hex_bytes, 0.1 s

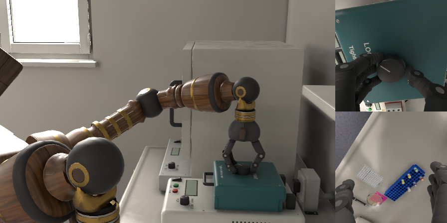R -96 429 492, 0 100 0, 77 0 64, 126, tips 0 -75 145, 23 74 147, 0 74 147, -23 74 147. L 225 443 1110, 0 100 1, 95 0 -30, 45, tips 0 31 146, 23 -23 147, 0 -32 147, -23 -23 147. Camera 653, 0 24 97, 100 0 0

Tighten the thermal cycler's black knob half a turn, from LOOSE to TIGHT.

8008008008008008000008008008008008008008008008008008008008008008007FF7FF80FC5D8007707C980084B7ED8008587E78008497EC
